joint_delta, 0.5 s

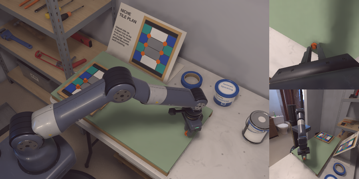R joints 39 70 44 0 66 -1, 547 -396 813, 0 0 -100, 62 78 0, 22. Torso joints 491. Base. Camera -158 -632 1917, 52 39 -76, 60 -80 0

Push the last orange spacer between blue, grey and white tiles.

R500512499500488499500 B500500500
